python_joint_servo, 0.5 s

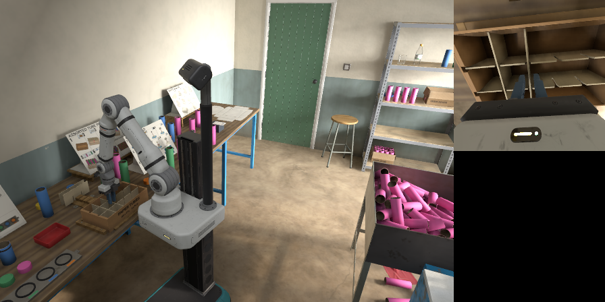R joints 81 32 131 0 17 -3, 123 -383 95, 0 0 -100, -98 -22 0, 18. Torso joints 590. Base. Camera 837 917 1057, -73 -53 -43, -59 81 1
arm.servo_j([1.408, 0.553, 2.289, -0.002, 0.296, -0.053])
arm.gripper.move(0.018)
torso.move(0.590)
base.move(0.000, 0.000, 0.000)

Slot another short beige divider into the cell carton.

arm.servo_j([1.410, 0.552, 2.058, -0.006, 0.532, -0.367])
